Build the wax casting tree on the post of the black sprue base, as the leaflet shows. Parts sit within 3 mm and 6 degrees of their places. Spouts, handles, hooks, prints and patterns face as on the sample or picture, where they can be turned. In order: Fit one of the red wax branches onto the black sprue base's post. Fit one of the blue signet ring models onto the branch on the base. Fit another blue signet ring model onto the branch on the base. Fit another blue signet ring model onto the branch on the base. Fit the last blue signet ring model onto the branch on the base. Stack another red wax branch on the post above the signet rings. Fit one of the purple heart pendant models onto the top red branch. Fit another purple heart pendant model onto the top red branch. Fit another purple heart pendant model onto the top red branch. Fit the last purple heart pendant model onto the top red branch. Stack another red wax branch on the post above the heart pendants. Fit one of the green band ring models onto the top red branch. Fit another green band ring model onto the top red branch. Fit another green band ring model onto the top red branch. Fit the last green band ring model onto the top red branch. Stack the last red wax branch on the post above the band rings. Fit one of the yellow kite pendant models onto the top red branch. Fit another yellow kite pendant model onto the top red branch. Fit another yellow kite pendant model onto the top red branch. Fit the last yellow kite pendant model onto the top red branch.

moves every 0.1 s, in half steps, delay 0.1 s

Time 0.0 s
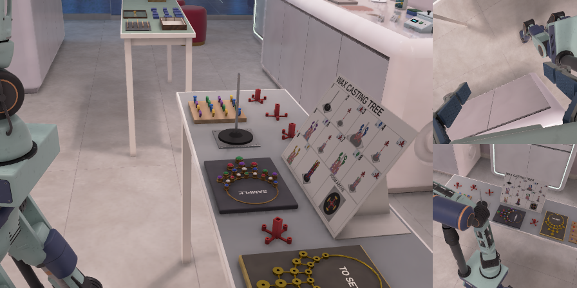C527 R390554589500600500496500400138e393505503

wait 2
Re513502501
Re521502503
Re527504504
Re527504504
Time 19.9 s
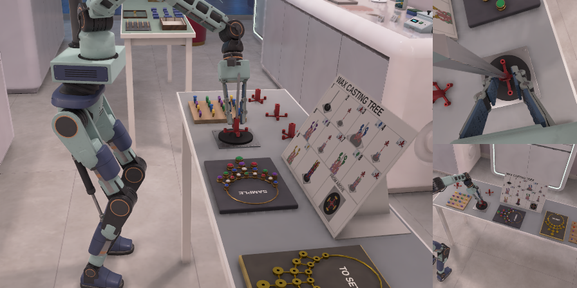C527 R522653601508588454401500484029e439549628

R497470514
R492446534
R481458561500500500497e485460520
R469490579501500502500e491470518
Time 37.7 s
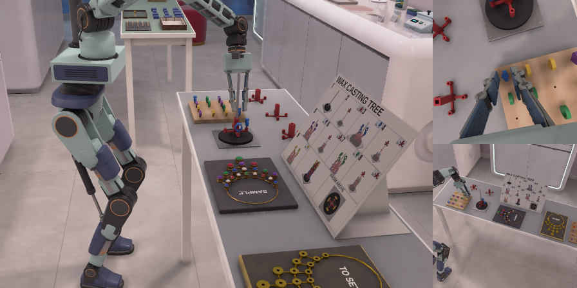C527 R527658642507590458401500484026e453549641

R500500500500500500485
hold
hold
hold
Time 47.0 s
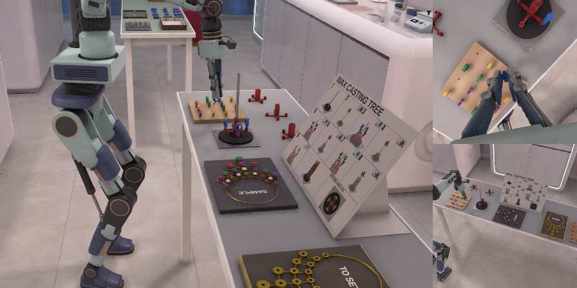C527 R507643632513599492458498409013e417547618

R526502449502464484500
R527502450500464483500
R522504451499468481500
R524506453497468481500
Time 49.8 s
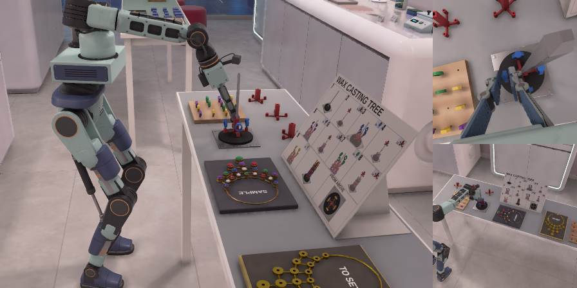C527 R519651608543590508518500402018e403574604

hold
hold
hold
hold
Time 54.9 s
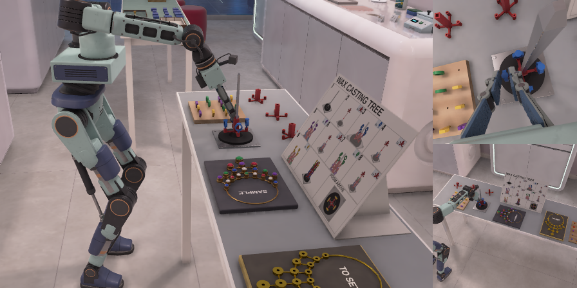C527 R518650608547588509519500402018e399575604

R481466496
R487476499
hold
hold
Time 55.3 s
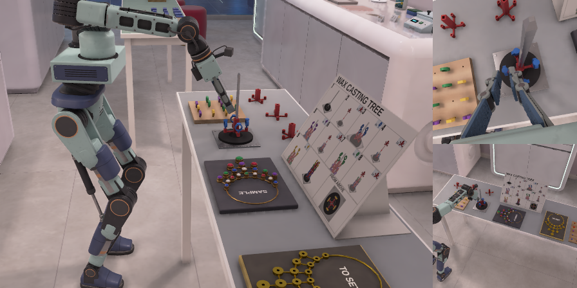C527 R515644607547588508518500402018e396572604

hold
R517498518502514503500
R537498533503530505500e549466513
R552498537503536508500e567462517
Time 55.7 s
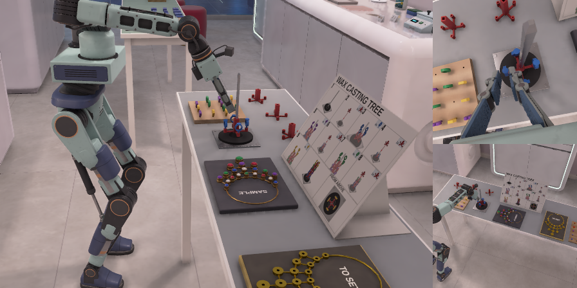C527 R516644608546588508515501401018e398570605

R553498529503538508500e575464522
R558496519500538507500e578468527
R558500511499538506519
R561504505499538503500
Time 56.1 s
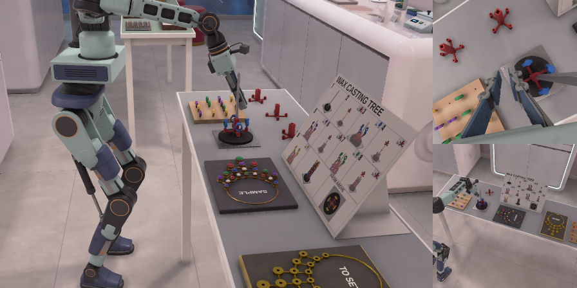C527 R528644615542591497487502401018e413563609

R561506497499538503500
R562508495497538502500e578502534
R563508494496538501500
R560510493496538498500
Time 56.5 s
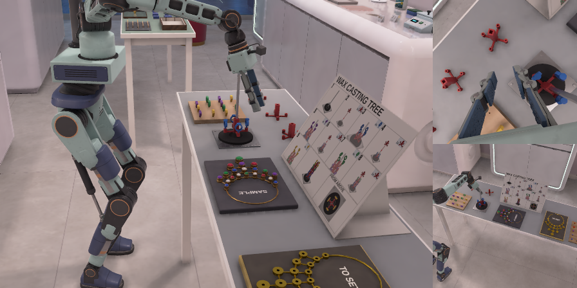C527 R543645615536592483456501410037e435561619

R558508492495538496500
R560508496494538494500
R561510497494538494500e570524547
R557514495494536494500e566532547
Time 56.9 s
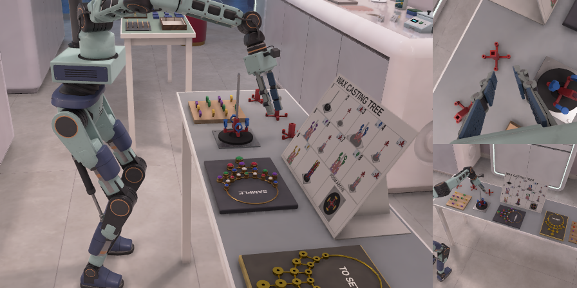C527 R554647613532591472435500424037e447563626

R547518495494532494500e557532546
R529512497496520493500
hold
R499498496499500498500
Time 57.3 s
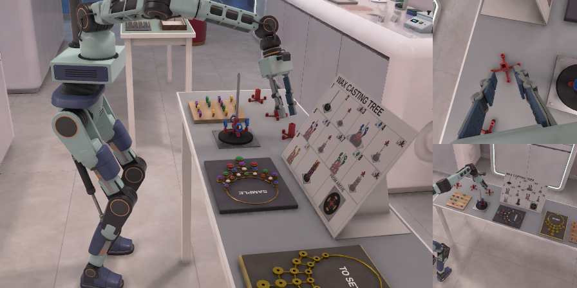C527 R564650613528588462420500440037e459569635

hold
hold
R509530489
R518556476
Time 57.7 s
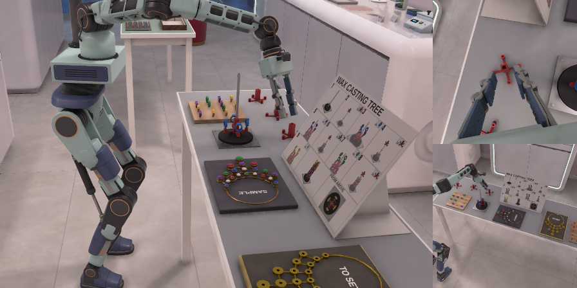C527 R565650612529588462420500440037e460571635

R519558478
R513536487
R504516492
hold
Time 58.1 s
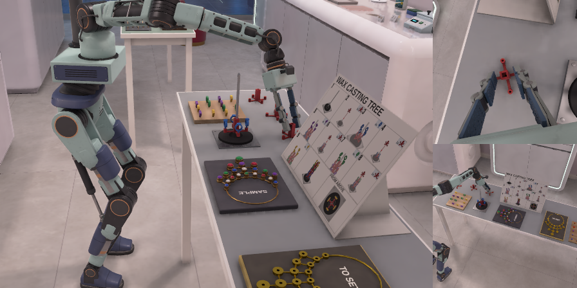C527 R568660608528588462420500440037e463577636

hold
R500500500500500500474
hold
hold
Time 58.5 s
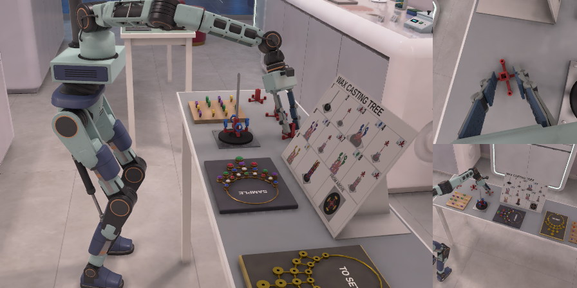C527 R568661608528588462420500440036e463578636

hold
hold
hold
R500494500500500500495
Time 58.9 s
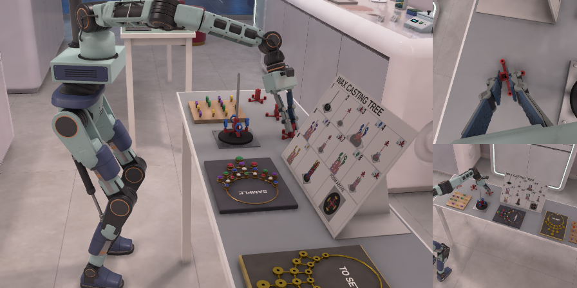C527 R568661608528588462420500440015e463578636

R500470500
R497442499500502500500e492474498
R482422495500508500500e483460492
R463414489500514500500e472444487
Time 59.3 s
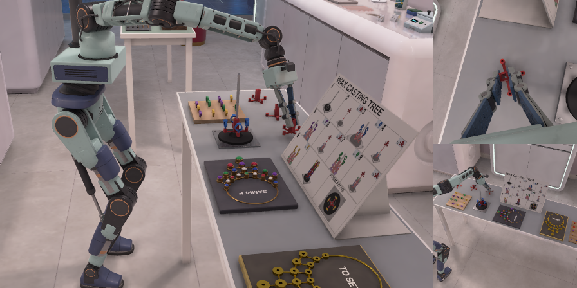C527 R568655608528588462420500440015e462575636

R445412479500520500500e462438482
R434416474501522502500
R431422469501520502500
R433422465501520502500
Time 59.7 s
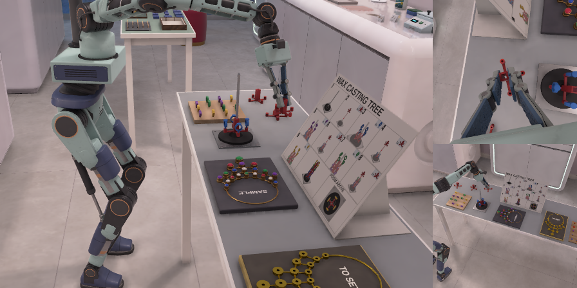C527 R557636604524588459413501451015e454562633

R433420465501522502500
R435418469501522502500e459454496
R437416478501522502500e458456499
R435416486501520502500e459452504
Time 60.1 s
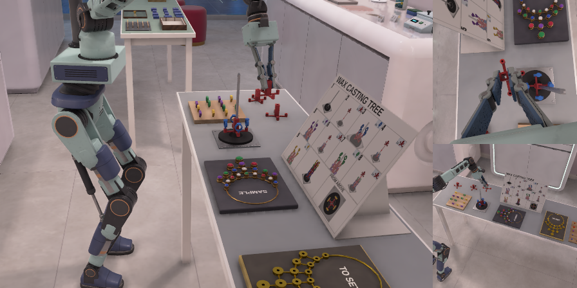C527 R543619597517588456406501465015e443550631

R429428502498520501500e454446507
R427446518498518501500e451448509
R437472525499516503500
R455494526501512502500
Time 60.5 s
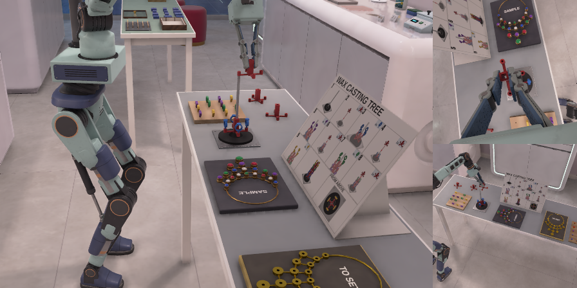C527 R526603598510588453402501480015e431536633

R477504516
hold
hold
hold
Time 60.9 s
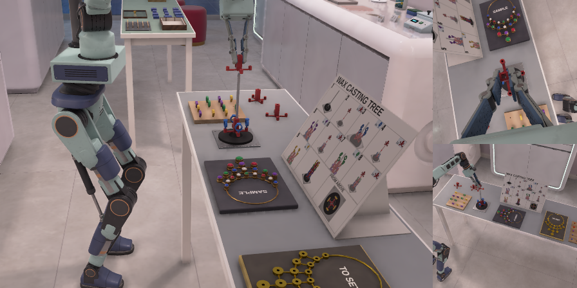C527 R522603601508588453401500484015e429534633

R500518500
R500536500502500499500
R500550500
R500556500e503520483
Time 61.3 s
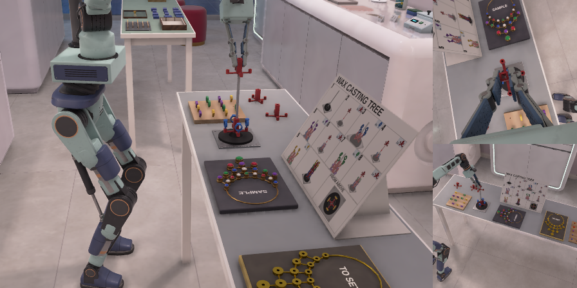C527 R522606601508588453401501484015e429535632

R500566500e507526481
R500578500e509528482
R500584500e512528482
R500584500e513530484
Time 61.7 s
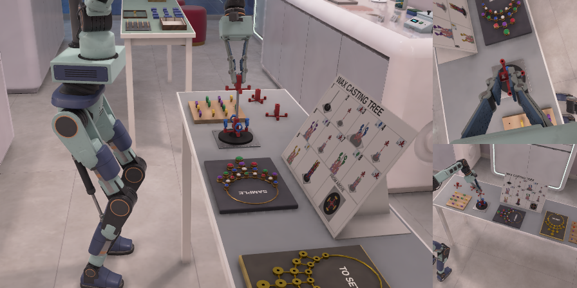C527 R522621600508588454401501484015e431540629

R500586500e513534484
R500578500e514532486
R500554500e510522491
R500526500e506512494
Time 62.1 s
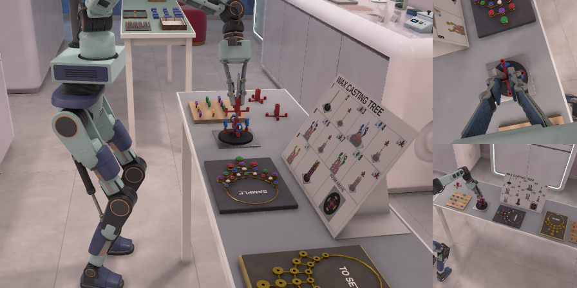C527 R522640601508588454401501484015e434548625

R500506500
hold
R500500500
hold
R500500500500500500514
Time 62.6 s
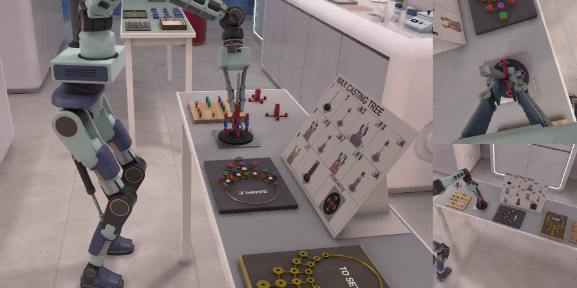C527 R522642601508588454401501484015e434549625

hold
hold
hold
hold
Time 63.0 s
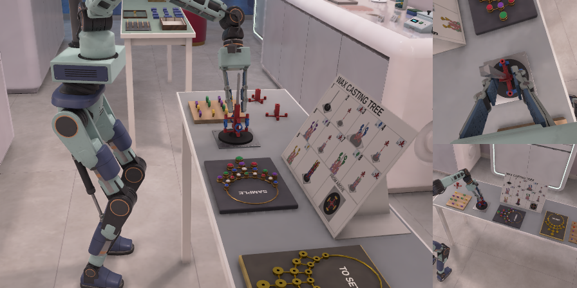C527 R522642600508588454401501484029e435549625

hold
R497472514
R494448533500500500491
R489464563503500501500e492472517
R484504581507500503500e502490511
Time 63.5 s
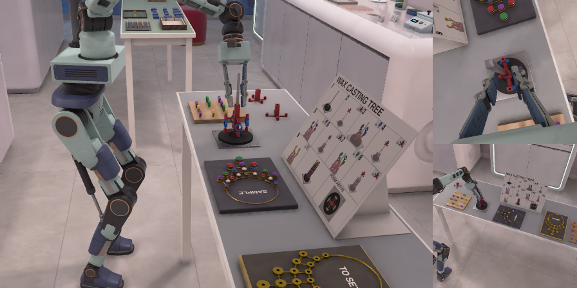C527 R521635605509588454401501484029e433544628

R485524589509500503500e509496510
R484528598511500502500e515496512
R483530600511500502500e517500510
R482530599511500502500e519502511
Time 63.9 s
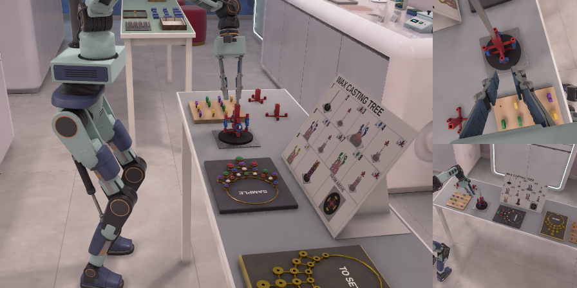C527 R518639623508591459401501484029e435543629

R482528599511500502500e521504513
R482526599511500502500e524504515
R484526598509500503500e527506515
R484528598509500503500e530510516
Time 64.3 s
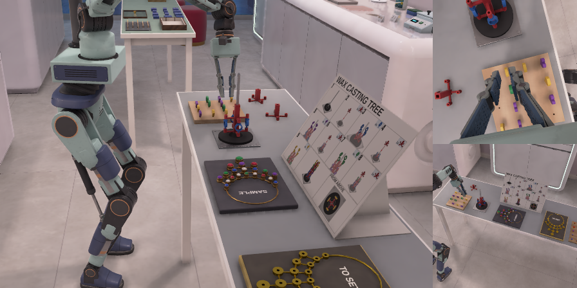C527 R514646644507594466401501484020e439543632

R486530587509500503500e529514514
R488532568508502502500e527516511
R493540536e521520503
R498542504503500501500
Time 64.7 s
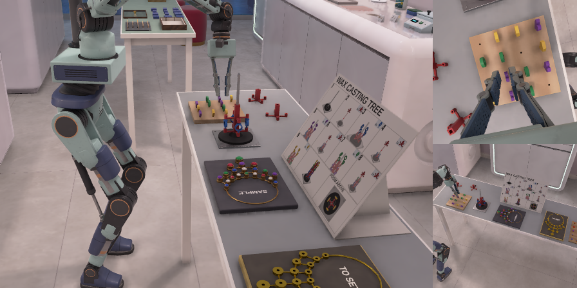C527 R511653664505596472401500484020e447547636

R502536492
R502524492
hold
hold
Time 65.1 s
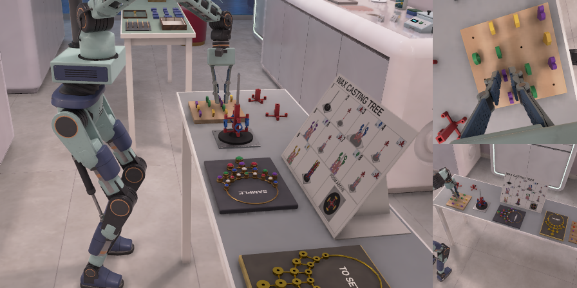C527 R511660663504596473401500484020e448549635

hold
R500500500500500500488
hold
hold
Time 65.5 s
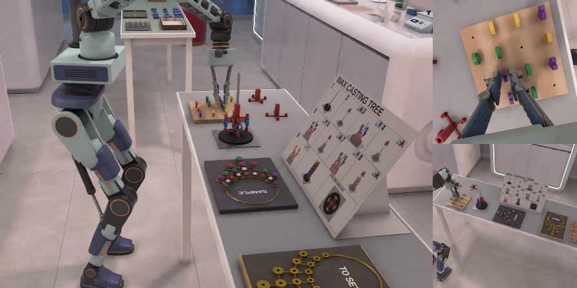C527 R511660663505596473401500484008e448550635

hold
R500488500500500500497
R500464500
R499446488500492500500e470474491
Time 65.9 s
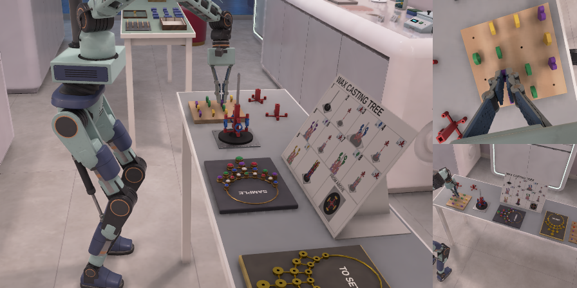C527 R511658663504596473401500484007e448549635

R499446469500476500500
R497460449500464500500
R497468439500462500500
R497476435500462500500e438496462
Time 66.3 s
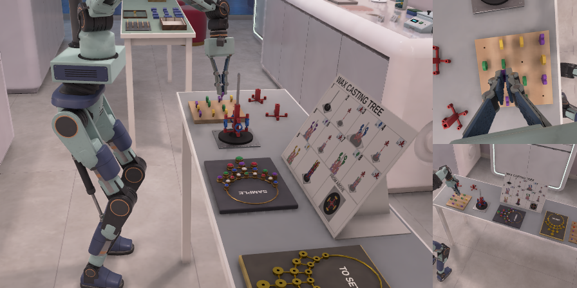C527 R511648655510596474406500466006e439543632

R497480432500462500500e440504461
R496484430500462500500e441508463
R499484431500462500500e443510466
R499484431500462500500e447516468
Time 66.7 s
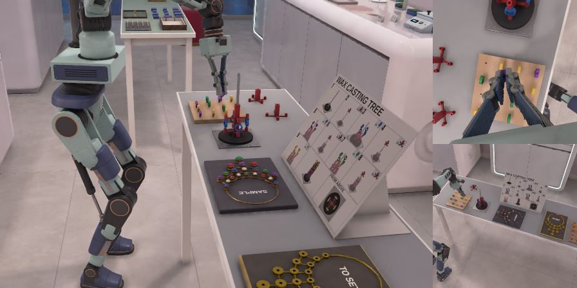C527 R510643639518596479422501438006e422544622

R499486431498462501500e448518470
R499486431498462501500
R501484430500462500500
R499484431499462498500
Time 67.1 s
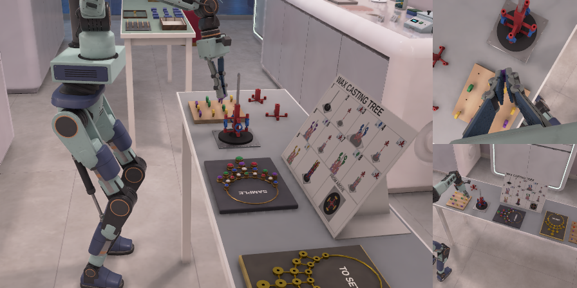C527 R510639623523596484442500418006e412548616

R498486429499460498500e460534474
R502486431500460500500e470540474
R504488430498462501500e480538477
R508488430497462499500e489538481
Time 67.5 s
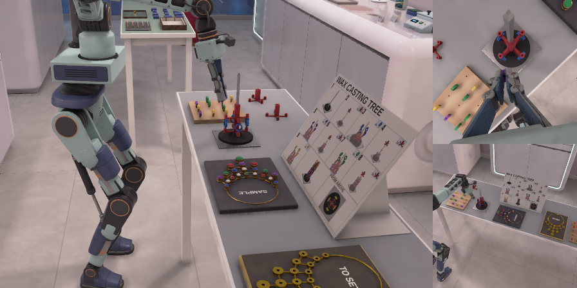C527 R510636610526596491465501406006e406554612

R511490430499462498500
R521492435500462500500
R533498442498462501500
R545508455497462499500
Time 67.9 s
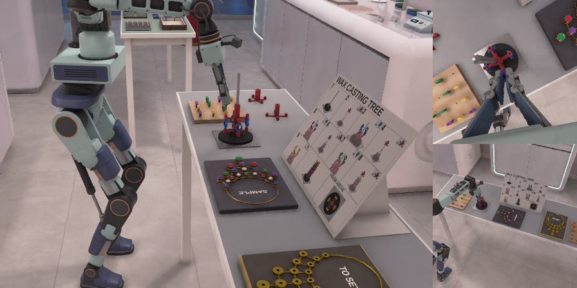C527 R513634595528596499493501400006e406562608

R552516477497464499500e558544500
R543516493497474499500
R523512499497488499500
R504506499
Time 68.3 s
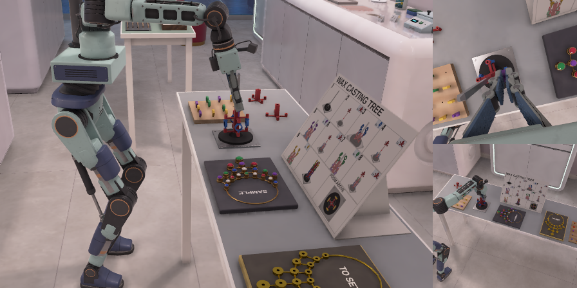C527 R523638590527596504515500401006e418571608

R498502501499500498500
hold
hold
R500502500502500499500
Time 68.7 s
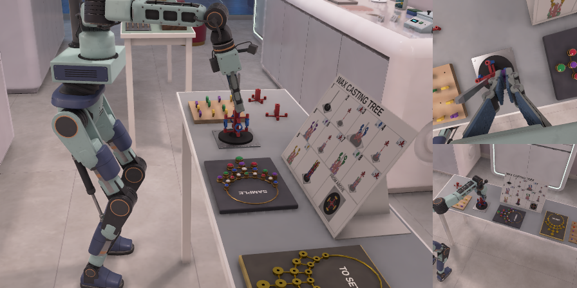C527 R522638591528596504516499401006e418571608

R499506498504500499500
R499508498
R500508500
R501510502
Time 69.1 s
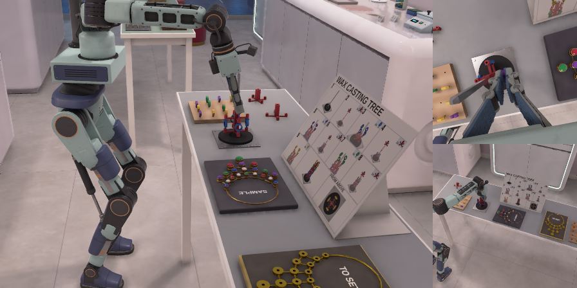C527 R522639590528596506516501401006e418572607

R500512500
R500508500
hold
R500500500
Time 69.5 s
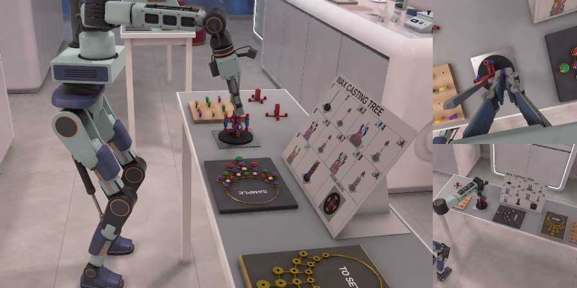C527 R522641590528596506516501401006e418573607

hold
R500500500500500500509
hold
hold
hold
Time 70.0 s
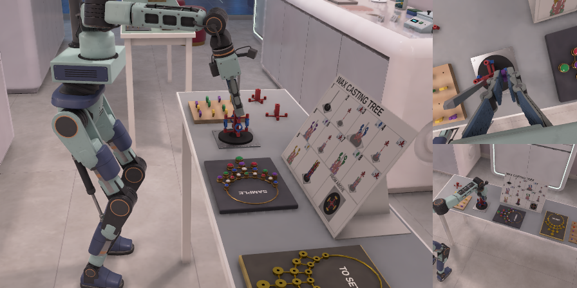C527 R522641590528596506516501401016e418573607

hold
hold
hold
hold
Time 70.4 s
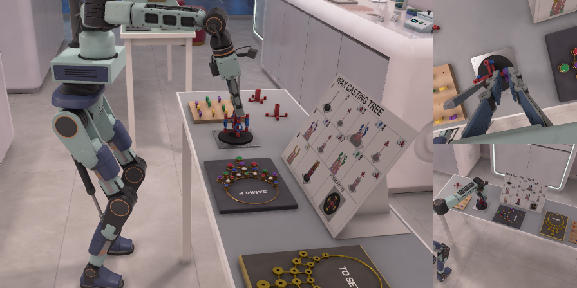C527 R522641590528596506516501401015e418573607

hold
hold
R500500500500500500492
hold
hold
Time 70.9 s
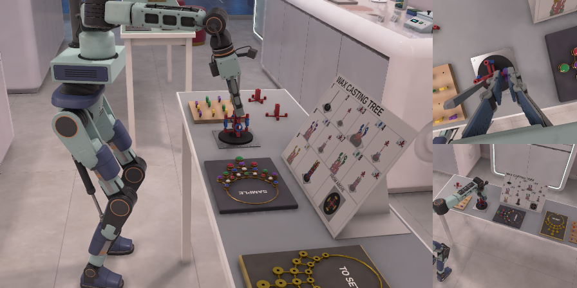C527 R522641590528596506516501401009e418573607

hold
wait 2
R500496500
R500492500
R500488500
